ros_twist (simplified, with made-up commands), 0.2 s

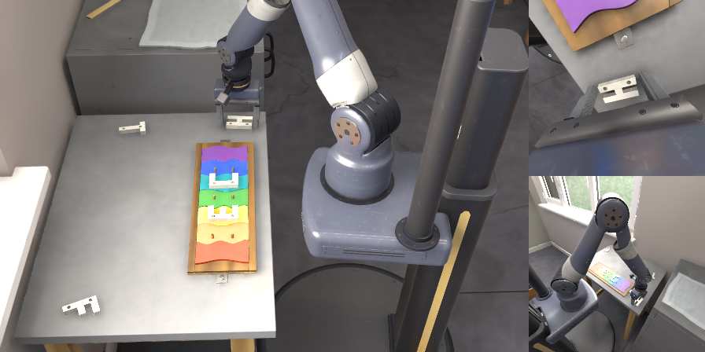R 354 -235 868, 0 0 -100, 100 3 0, 79. Base. Camera 174 1019 1921, 7 -71 -70, -100 -9 0

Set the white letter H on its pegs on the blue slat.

twist: {linear: {x: 0.000, y: -0.001, z: -0.006}, angular: {x: 0.00, y: 0.00, z: 0.00}}
gripper: {position: 0.056}
cmd_vel: {linear: {x: 0.000, y: 0.000}, angular: {z: 0.00}}
